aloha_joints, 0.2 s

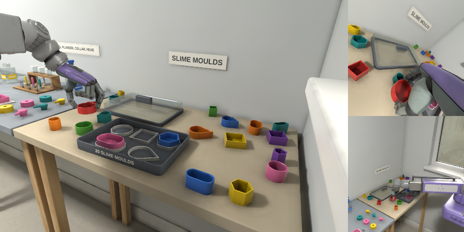R joints -32 87 75 -37 -81 84, 605 227 69, 0 0 -100, 67 -74 0, 54, tips 15 13 122, 23 82 123, 6 81 123, -9 31 75, -18 31 67. Torso joints 602. Base. Camera 183 -323 293, 82 44 -37, 49 -87 3
[-0.565, 1.515, 0.075, -0.638, -1.420, 1.469, 0.57, 0.015, 0.013, 0.122, 0.023, 0.082, 0.123, 0.006, 0.081, 0.123, -0.009, 0.031, 0.075, -0.018, 0.031, 0.067, 0.602, 0.000, 0.000, 0.000]

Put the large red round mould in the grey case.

[-0.456, 1.520, 0.047, -0.632, -1.361, 1.377, 0.42, 0.015, 0.020, 0.121, 0.023, 0.079, 0.123, 0.006, 0.075, 0.122, -0.009, 0.030, 0.071, -0.016, 0.031, 0.063, 0.602, 0.000, 0.000, 0.000]
